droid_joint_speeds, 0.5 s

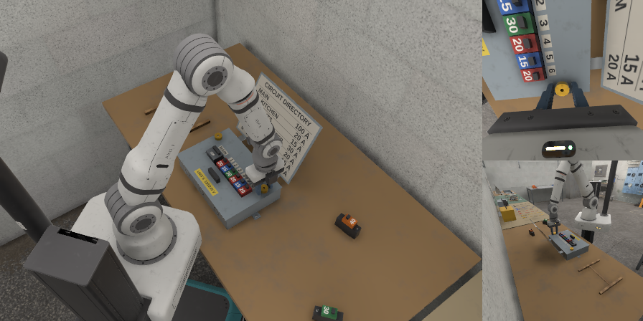R joints 42 29 131 1 20 -92, 349 -257 935, 0 1 -100, 75 -66 0, 34. Torso joints 593. Base. Camera -367 -421 2019, 58 19 -79, 29 -96 -2

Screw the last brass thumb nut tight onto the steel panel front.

[-0.01, 0.00, 0.00, -0.03, -0.01, -1.76, 0.82, 0.000, 0.000, 0.000, 0.000]
